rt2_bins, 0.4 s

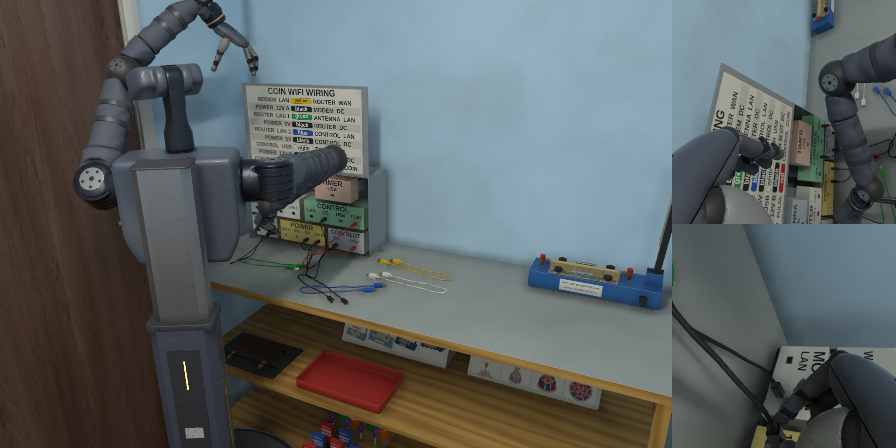R 639 -150 839, 52 -42 -75, 65 76 3, 0, tips 14 37 124, 17 57 126, 7 45 63, -10 43 56, -22 42 51. L 423 -93 1450, 15 16 -97, -13 98 14, 96, tips 15 12 123, 21 -106 124, 4 -106 125, -13 -107 122, -28 -104 102. Base. Camera -1350 -373 1599, 94 -1 -35, -2 -100 -3

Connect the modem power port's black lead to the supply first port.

0 150 116 106 116 122 158 255 130 129 128 128 128 128 128 128 128 128 128 128 128 128 128 128 128 128 128 128 128 0 128 128 128 128 128 128 128 128 128 128 128 128 128 128 128 128 128 128
